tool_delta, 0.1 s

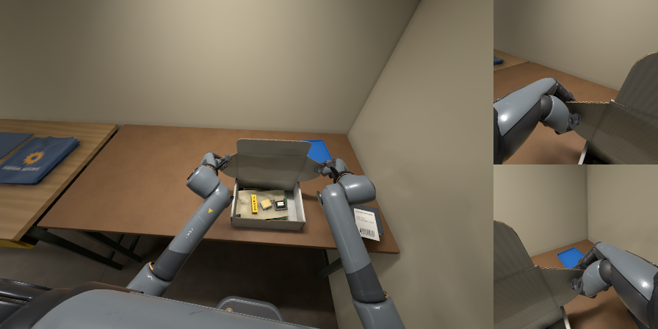R 277 529 441, -43 74 52, 73 -5 68, 0, tips 15 40 122, 24 51 125, 6 45 63, -14 43 56. L -89 532 468, 48 74 47, 66 4 -75, 0, tips 15 -41 121, 24 -52 124, 6 -45 63, -14 -43 56. Base. Head 9 49. Camera 745, 0 75 66, 100 0 0

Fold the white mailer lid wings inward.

R505493505498503499500t508515494i498480490m500500500r500500500 L504510503501503501500t507491497i499519491m500500500r500500500 B500500500
